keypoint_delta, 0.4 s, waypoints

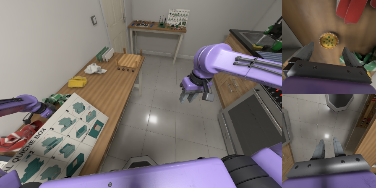R 214 364 260, 0 100 0, -99 0 -12, 30. L -590 627 307, 13 98 15, -78 1 62, 94. Base. Camera 693, 0 78 63, 100 0 0

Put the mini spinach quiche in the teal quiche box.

R501500500 L501510499501497505499500502
